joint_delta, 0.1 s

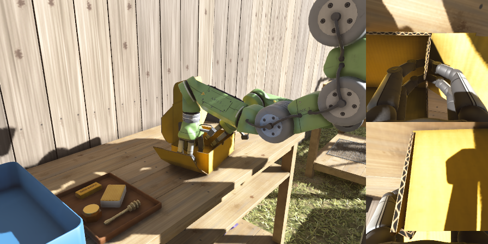R joints -20 -28 35 96 145 74 90, 515 -101 37, 67 1 -74, -2 100 -1, 25, tips 18 -20 147, 18 20 146, -18 21 147, -18 -21 146. L joints -11 -12 60 55 47 -130 -32, 491 118 36, 0 0 -100, -1 100 0, 0, tips 17 4 145, 18 -9 143, -18 -7 143, -18 7 143. Torso joints 715. Base. Camera 30 887 480, 51 -80 -32, -84 -54 0

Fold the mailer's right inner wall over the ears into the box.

R509499498502514491497495t500505500i500500501m500495500r500499500 L501504490498495509493500t500487493i500513495m500511495r500489495 B500500500
